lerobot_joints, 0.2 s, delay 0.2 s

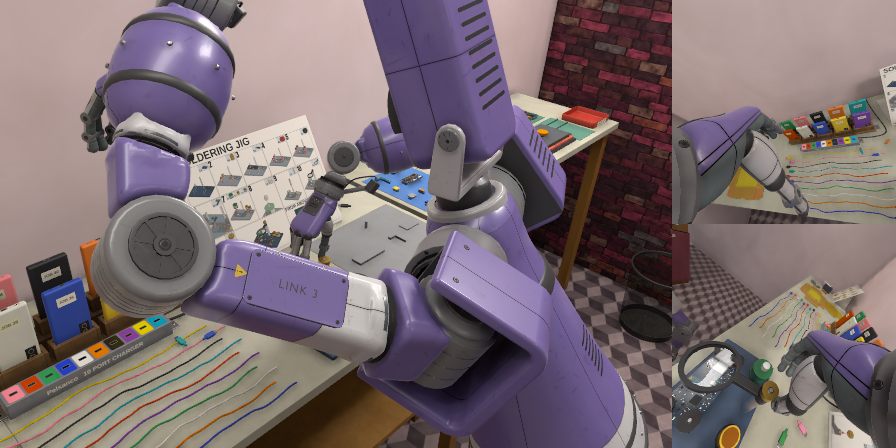R joints 71 83 -65 113 109 -50 -54, 388 -284 129, 0 0 -100, 35 94 0, 38, tips 12 19 124, 23 71 125, 6 73 125, -10 41 66. L joints 138 34 -63 98 -97 111 -120, 466 111 540, 0 0 -100, -100 0 0, 96, tips 15 12 123, 21 -106 124, 4 -106 125, -13 -107 122. Torso joints 464. Base. Camera -5 725 877, 28 -81 -52, -94 -34 3
{"right_j1.pos": 70.5, "right_j2.pos": 83.5, "right_j3.pos": -65.3, "right_j4.pos": 112.8, "right_j5.pos": 109.3, "right_j6.pos": -50.5, "right_j7.pos": -54.3, "right_grip.pos": 40, "right_thumb_x.pos": 12.1, "right_thumb_y.pos": 18.6, "right_thumb_z.pos": 124.3, "right_index_x.pos": 23.4, "right_index_y.pos": 71.3, "right_index_z.pos": 124.7, "right_middle_x.pos": 6.0, "right_middle_y.pos": 72.7, "right_middle_z.pos": 125.0, "right_ring_x.pos": -9.7, "right_ring_y.pos": 40.5, "right_ring_z.pos": 65.7, "left_j1.pos": 137.8, "left_j2.pos": 34.1, "left_j3.pos": -63.2, "left_j4.pos": 98.0, "left_j5.pos": -96.9, "left_j6.pos": 111.1, "left_j7.pos": -119.6, "left_grip.pos": 100, "left_thumb_x.pos": 15.1, "left_thumb_y.pos": 12.0, "left_thumb_z.pos": 123.1, "left_index_x.pos": 21.1, "left_index_y.pos": -105.7, "left_index_z.pos": 124.2, "left_middle_x.pos": 4.0, "left_middle_y.pos": -106.2, "left_middle_z.pos": 125.3, "left_ring_x.pos": -12.5, "left_ring_y.pos": -106.9, "left_ring_z.pos": 121.5, "t1.pos": 463.7, "forward.pos": 0.0, "left.pos": 0.0, "turn_left.pos": 0.0}

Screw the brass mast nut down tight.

{"right_j1.pos": 69.0, "right_j2.pos": 86.3, "right_j3.pos": -65.8, "right_j4.pos": 117.8, "right_j5.pos": 108.3, "right_j6.pos": -47.6, "right_j7.pos": -52.3, "right_grip.pos": 39, "right_thumb_x.pos": 16.2, "right_thumb_y.pos": 21.0, "right_thumb_z.pos": 124.2, "right_index_x.pos": 23.9, "right_index_y.pos": 73.0, "right_index_z.pos": 125.4, "right_middle_x.pos": 6.4, "right_middle_y.pos": 72.8, "right_middle_z.pos": 125.0, "right_ring_x.pos": -9.8, "right_ring_y.pos": 40.5, "right_ring_z.pos": 65.8, "left_j1.pos": 137.7, "left_j2.pos": 34.2, "left_j3.pos": -63.2, "left_j4.pos": 98.0, "left_j5.pos": -96.9, "left_j6.pos": 111.0, "left_j7.pos": -119.7, "left_grip.pos": 100, "left_thumb_x.pos": 15.1, "left_thumb_y.pos": 12.0, "left_thumb_z.pos": 123.1, "left_index_x.pos": 21.1, "left_index_y.pos": -105.7, "left_index_z.pos": 124.2, "left_middle_x.pos": 4.0, "left_middle_y.pos": -106.2, "left_middle_z.pos": 125.3, "left_ring_x.pos": -12.5, "left_ring_y.pos": -106.9, "left_ring_z.pos": 121.5, "t1.pos": 463.7, "forward.pos": 0.0, "left.pos": 0.1, "turn_left.pos": 0.0}
